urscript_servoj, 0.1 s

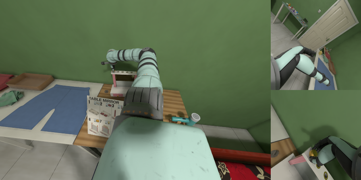R joints -9 92 -7 73 81 -61 79, 330 -750 254, -1 1 -100, 38 -93 -2, 19, tips 12 24 104, 19 56 105, 4 56 104. L joints -1 23 -17 141 27 -56 131, 407 109 363, 48 -88 1, -84 -46 29, 81, tips 13 10 103, 18 -89 104, 3 -89 105. Torso joints 327. Base. Head -80 45. Camera 30 -81 720, 9 -70 -71, -98 -17 5
servoj([-0.1652, 1.6143, -0.1185, 1.2759, 1.4171, -1.0594, 1.3852]) # right
rq_move(195) # right
set_thumb([0.012, 0.024, 0.104]) # right
set_index([0.019, 0.056, 0.105]) # right
set_middle([0.004, 0.056, 0.104]) # right
servoj([-0.0116, 0.4100, -0.2987, 2.4672, 0.4671, -0.9804, 2.2945]) # left
rq_move(0) # left
set_thumb([0.013, 0.010, 0.103]) # left
set_index([0.018, -0.089, 0.104]) # left
set_middle([0.003, -0.089, 0.105]) # left
set_torso([0.327])
set_base([0.000, 0.000, 0.0000])
set_head([-1.3963, 0.7771])

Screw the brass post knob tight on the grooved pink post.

servoj([0.1533, 1.5266, -0.2940, 1.1982, 1.3987, -1.5332, 1.9802]) # right
rq_move(242) # right
set_thumb([0.015, 0.040, 0.099]) # right
set_index([0.018, 0.045, 0.101]) # right
set_middle([0.004, 0.050, 0.103]) # right
servoj([-0.0107, 0.4081, -0.3008, 2.4678, 0.4655, -0.9824, 2.2944]) # left
set_base([0.000, 0.000, -0.0004])
set_head([-1.3946, 0.7774])
